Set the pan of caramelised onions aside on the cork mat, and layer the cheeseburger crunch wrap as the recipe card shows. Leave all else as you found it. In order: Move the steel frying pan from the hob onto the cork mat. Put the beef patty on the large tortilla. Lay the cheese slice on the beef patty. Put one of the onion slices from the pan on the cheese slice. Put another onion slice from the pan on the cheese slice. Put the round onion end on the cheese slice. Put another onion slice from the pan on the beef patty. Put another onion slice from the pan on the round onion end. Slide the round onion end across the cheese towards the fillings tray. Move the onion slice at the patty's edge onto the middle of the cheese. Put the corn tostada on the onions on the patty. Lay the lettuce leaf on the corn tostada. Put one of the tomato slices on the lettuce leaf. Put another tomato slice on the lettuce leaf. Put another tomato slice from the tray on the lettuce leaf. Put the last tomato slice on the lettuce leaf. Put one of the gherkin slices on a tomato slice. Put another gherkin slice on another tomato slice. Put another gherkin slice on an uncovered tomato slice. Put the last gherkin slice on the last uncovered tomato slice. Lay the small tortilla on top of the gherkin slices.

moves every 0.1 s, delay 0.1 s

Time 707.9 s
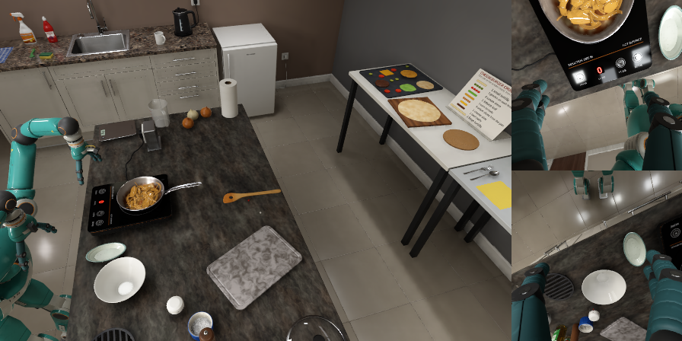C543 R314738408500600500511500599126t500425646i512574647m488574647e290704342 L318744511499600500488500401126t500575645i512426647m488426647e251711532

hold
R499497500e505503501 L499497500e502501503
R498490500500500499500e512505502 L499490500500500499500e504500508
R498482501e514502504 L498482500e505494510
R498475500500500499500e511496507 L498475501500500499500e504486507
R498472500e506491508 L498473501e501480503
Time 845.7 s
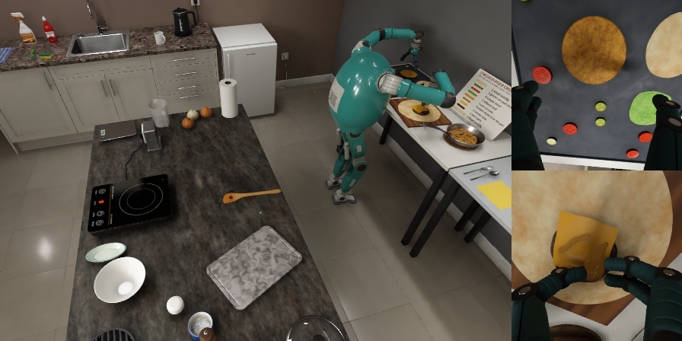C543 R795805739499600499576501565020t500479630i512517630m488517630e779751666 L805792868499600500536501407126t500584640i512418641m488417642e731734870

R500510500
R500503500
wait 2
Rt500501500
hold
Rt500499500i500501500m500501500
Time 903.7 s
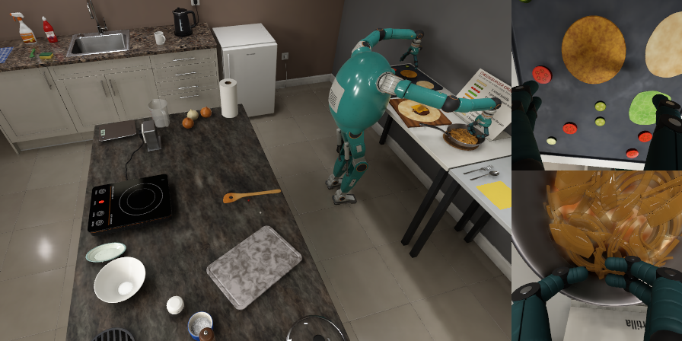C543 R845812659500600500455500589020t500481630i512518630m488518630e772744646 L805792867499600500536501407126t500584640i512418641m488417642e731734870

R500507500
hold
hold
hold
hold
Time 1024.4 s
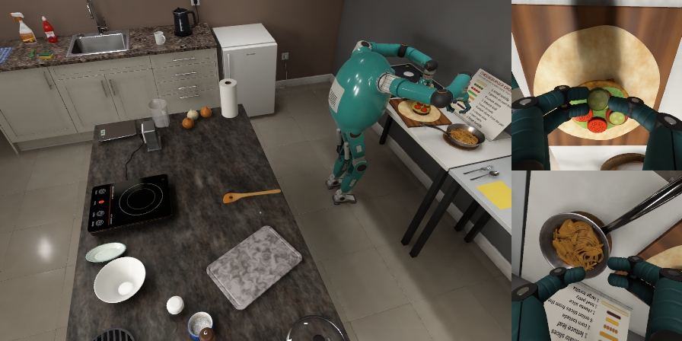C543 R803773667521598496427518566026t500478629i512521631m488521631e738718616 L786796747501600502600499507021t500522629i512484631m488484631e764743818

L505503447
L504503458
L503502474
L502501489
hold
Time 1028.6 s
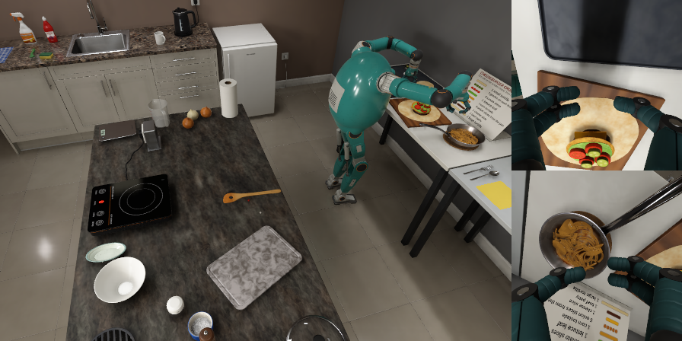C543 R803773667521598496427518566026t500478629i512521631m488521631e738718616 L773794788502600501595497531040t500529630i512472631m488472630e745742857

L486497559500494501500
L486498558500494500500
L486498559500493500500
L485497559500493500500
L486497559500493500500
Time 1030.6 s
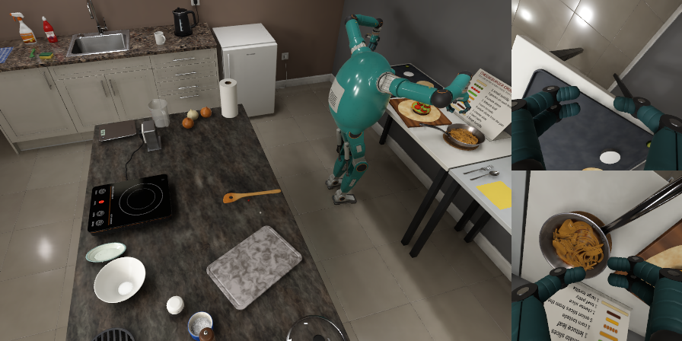C543 R803773667521598496427518566026t500478629i512521631m488521631e738718616 L740788922500600499565500576040t500529630i512472631m488472630e679716882

L492499530501496500500
L497500513
hold
hold
hold
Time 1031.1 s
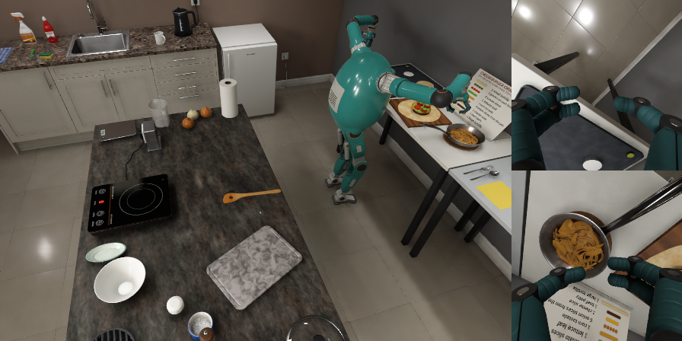C543 R803773667521598496427518566026t500478629i512521631m488521631e738718616 L737788932500600500562500579040t500529630i512472631m488472630e681719883

B499501497
B497505489
B495511478
L499500501 B492517466
B489523456
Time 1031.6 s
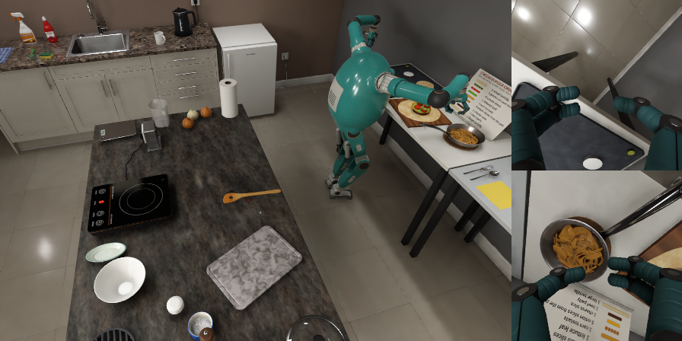C543 R799773664520598496430518569026t500478629i512521631m488521631e732718617 L742787932500600501564499577040t500529630i512472631m488472630e685719885

B487527447
B486531440
B486533435
B485535430
B484536429
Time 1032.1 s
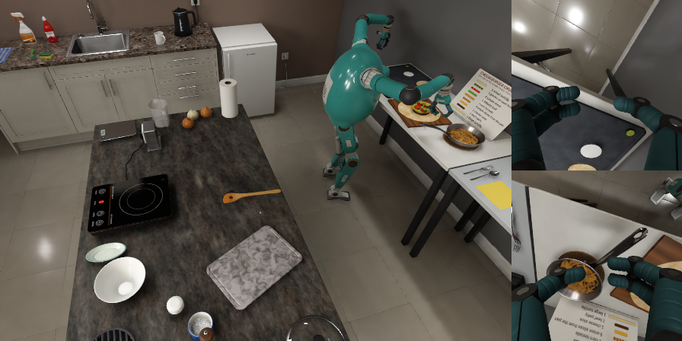C543 R767773657519598491448518583026t500478629i512521631m488521631e686718628 L776787931500600500581500559040t500529630i512472631m488472630e712719900

B484536429
B485535431
B486532436
B487529442
B488525449
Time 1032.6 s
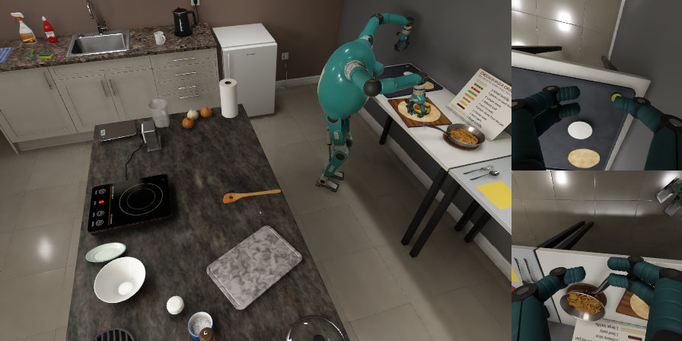C543 R732773658516598486471518594026t500478629i512521631m488521631e647718650 L811788920500600500593500536040t500529630i512472631m488472630e740719906

B490521458
B493516469
B495510480
hold
hold
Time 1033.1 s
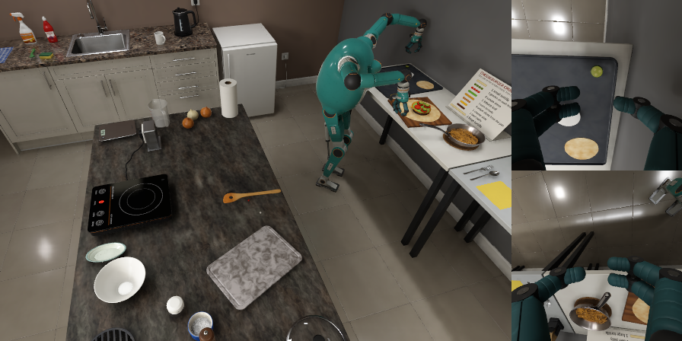C543 R716773661514598484483518597026t500478629i512521631m488521631e633718661 L826788911500600500597500524040t500529630i512472631m488472630e752719907

hold
hold
hold
hold
hold
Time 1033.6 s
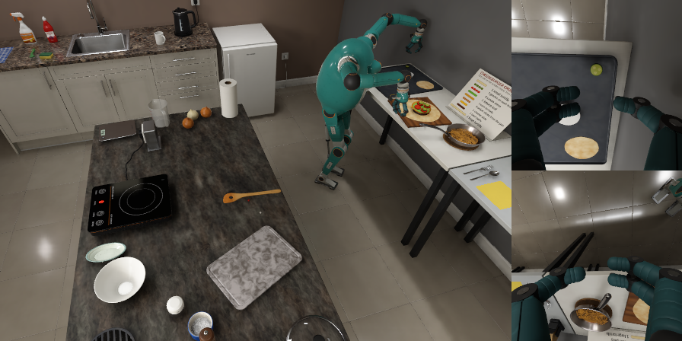C543 R715773661514598484483518597026t500478629i512521631m488521631e633718661 L826788911500600500597500524040t500529630i512472631m488472630e752719907

hold
L500513500t500501500i500499500m500499500
L500527501
L500539502
L501544502
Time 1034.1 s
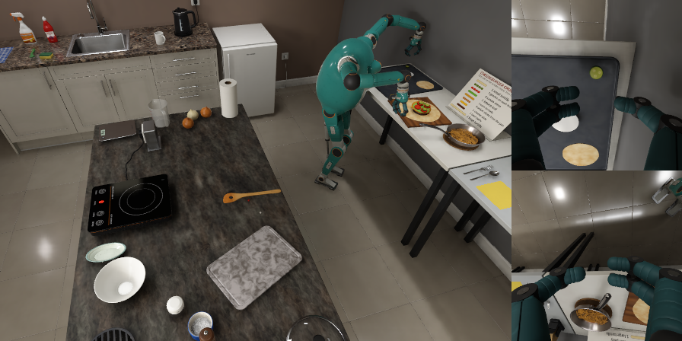C543 R715773661514598484483518597026t500478629i512521631m488521631e633718661 L826795911500600500597500524041t500530630i512472631m488472630e753721907

L500544502
L500540501
L500530500
L500521501
L500514501
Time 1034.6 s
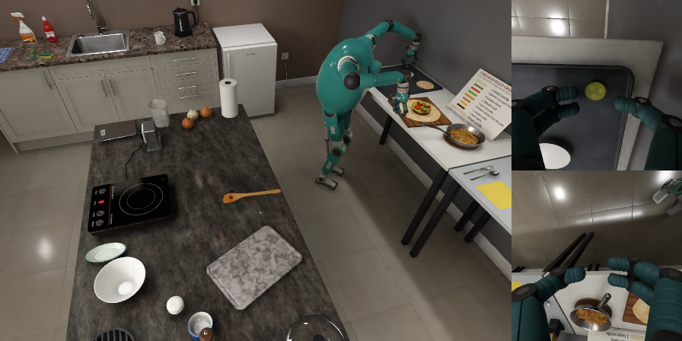C543 R715773661514598484483518597026t500478629i512521631m488521631e633718661 L826816912500600500597500524041t500530630i512471631m488471630e756730906

L500510500
L500505500
hold
hold
hold
Lt500491500i500508500m500508500
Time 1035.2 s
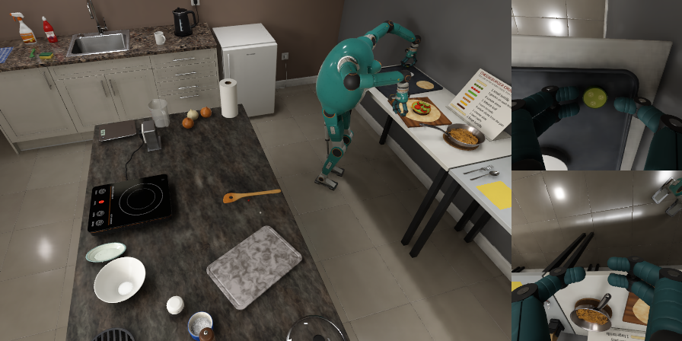C543 R715773661514598484483518597026t500478629i512521631m488521631e633718661 L826819912501600500597499524041t500530629i512471631m488471630e757732906

Lt500487500i500512500m500512500
Li500512500m500512500
Lt500492500i500507500m500507500
Lt500505500i500501499m500501500
Lt500504499i500503498m500501499
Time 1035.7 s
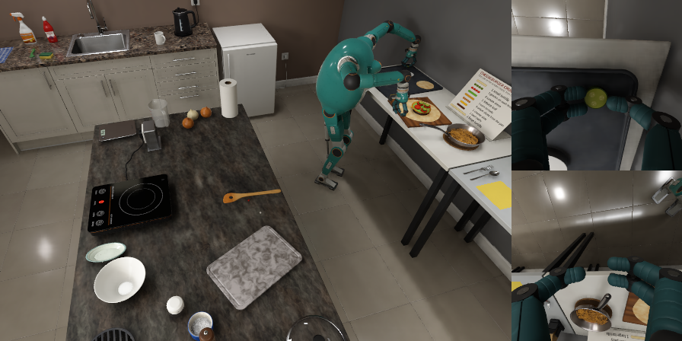C543 R715773661514598484483518597026t500478629i512521631m488521631e633718661 L826819912501600500597499524022t500520630i512480632m488482631e757732906

Lt500503498m500501498
Lt500499499i500505499m500504499
Lt500498500
hold
hold
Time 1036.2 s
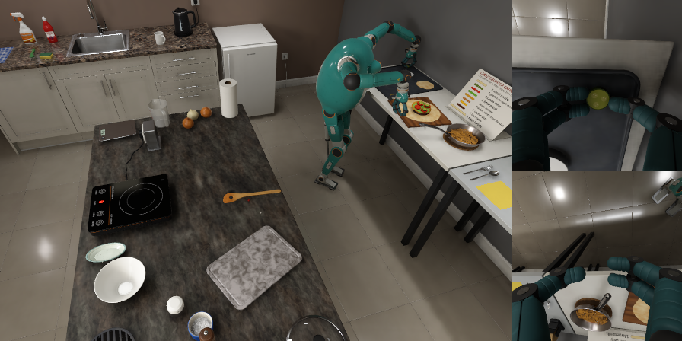C543 R715773661514598484483518597026t500478629i512521631m488521631e633718661 L826820912501600500597499524022t500523629i512483631m488484630e757733906

hold
L500494500
L500486499
L499478493500501500500t500496499i500503499m500502499
L496477485
L492481470
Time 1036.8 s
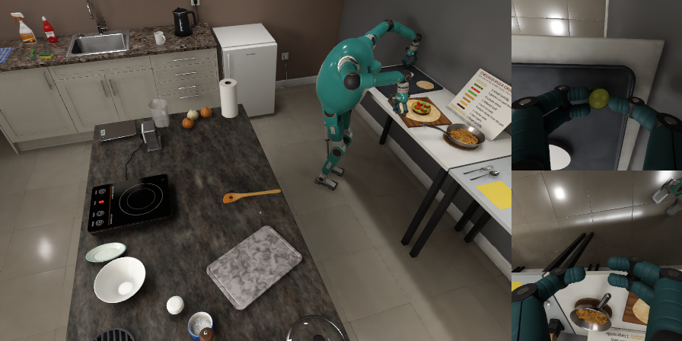C543 R715773661514598484483518597026t500478629i512521631m488521631e633718661 L826814911501600500597499524021t500522629i512484631m488485630e756729906

L488486455500501500500i500503500m500502500
L487489447t500499500i500502500m500502500
L486489445500502501500t500495501i500501501m500500501
L486489445t500499501
L486490445t500498500i500502500m500502500
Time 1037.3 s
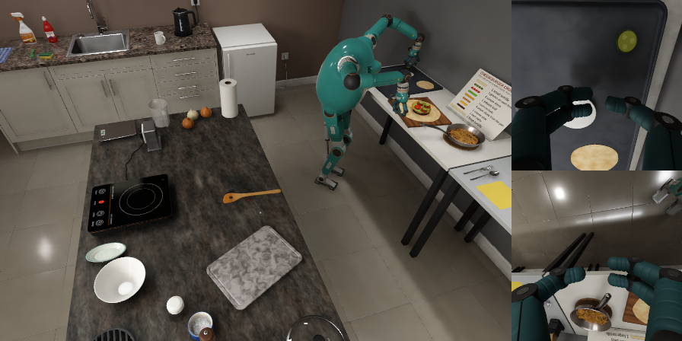C543 R715773661514598484483518597026t500478629i512521631m488521631e633718661 L819805884501600501598499521012t500517629i512487630m488487630e753721907

L489493460499501500500i500501500m500501500
L495497484t500497499i500502499m500502499
Lt500498501i500499500m500499501
hold
L501501505500500500500t500507501i500490501m500490501
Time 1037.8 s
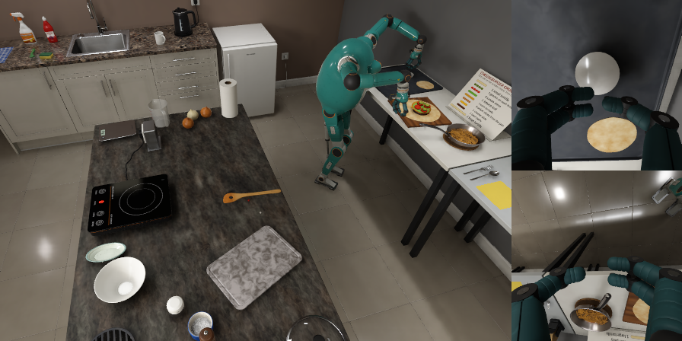C543 R715773661514598484483518597026t500478629i512521631m488521631e633718661 L815803870501600500598499520009t500515629i512489630m488489630e753721906

L504501515t500514501i500485500m500485500
L507501525500499500500
L508502532
L509503535
L510503535500499500500
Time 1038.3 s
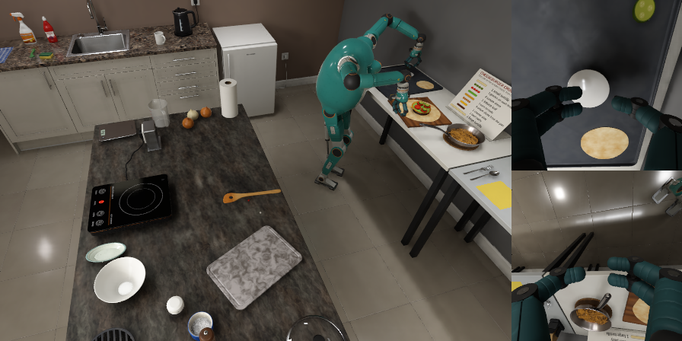C543 R715773661514598484483518597026t500478629i512521631m488521631e633718661 L818803880501600500598499521036t500527630i512474630m488474631e752720907

L510503535t500500499
L509503535500499500500
L509502536
L509502535500499500500
L509502532
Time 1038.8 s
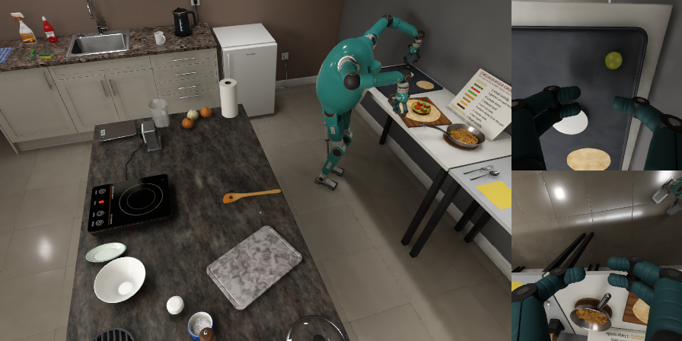C543 R715773661514598484483518597026t500478629i512521631m488521631e633718661 L824805902500600500597500523038t500528629i512473630m488473631e753723907

L508502528
L505502519500499500500
L502501509
L500500502501500500500
L500500500
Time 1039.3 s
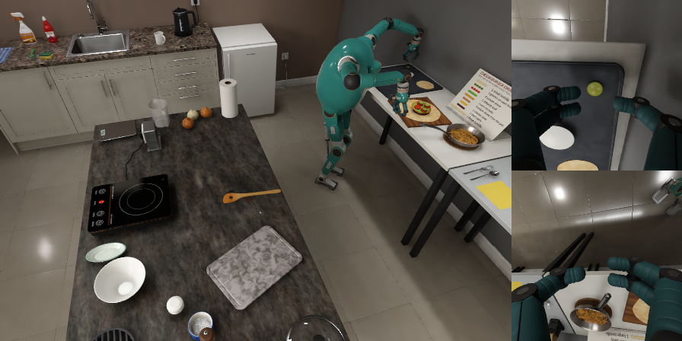C543 R715773661514598484483518597026t500478629i512521631m488521631e633718661 L827806913500600499597500524038t500528629i512473630m488473631e755727906

hold
L501506497t500498500i500501500m500501500
L501518492t500496499i500503499m500503499
L501527491t500499500i500501500m500501500
L501527494t500497499i500502499m500502499
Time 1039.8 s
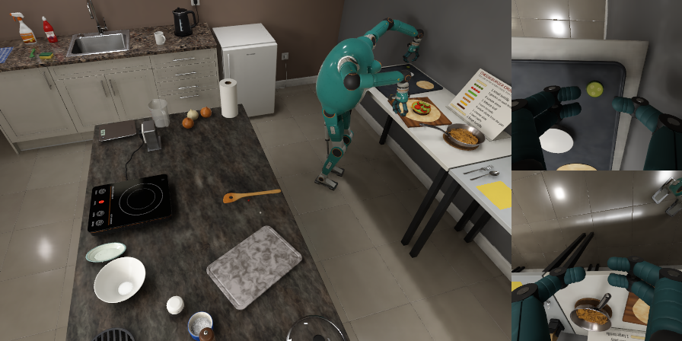C543 R715773661514598484483518597026t500478629i512521631m488521631e633718661 L827809911500600500597500524036t500527629i512474630m488474630e756728906

L501522498t500501501i500500501m500500501
L500516499
L500510500
hold
hold
